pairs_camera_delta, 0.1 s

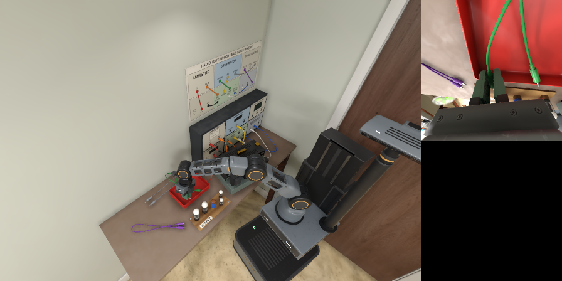R -133 298 1112, -3 82 57, 56 -45 69, 11. Base. Camera 1039, 1 -73 -68

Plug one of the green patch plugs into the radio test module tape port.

position x=+3 y=-29 z=-34 rotation rx=-7.3 ry=+6.7 rz=+7.4 grip=-11
